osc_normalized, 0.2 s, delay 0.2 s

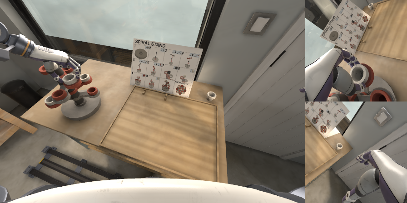R 304 -450 349, 0 0 -100, 100 0 0, 96, tips 15 -12 123, 21 106 124, 4 106 125, -13 107 122, -28 104 102. L 511 356 266, -2 2 -100, -53 85 2, 47, tips 15 -15 124, 24 -77 125, 7 -77 125, -10 -42 56, -22 -42 51. Base. Head 0 52. Camera 125 0 593, 62 0 -79, 0 -100 0

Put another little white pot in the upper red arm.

[0.000, 0.000, 0.000, 0.000, 0.000, 0.000, -1.00, 0.000, 0.000, 0.000, 0.000, 0.000, 0.000, 0.000, 0.000, 0.000, 0.000, 0.000, 0.000, 0.000, 0.000, 0.000, 0.000, 0.000, 0.000, 0.000, 0.000, 0.000, 0.32, -0.011, 0.083, 0.016, 0.007, -0.041, 0.010, 0.001, -0.039, 0.016, 0.000, 0.000, 0.000, 0.000, 0.000, 0.000, 0.000, 0.000, 0.000, 0.000, 0.000]
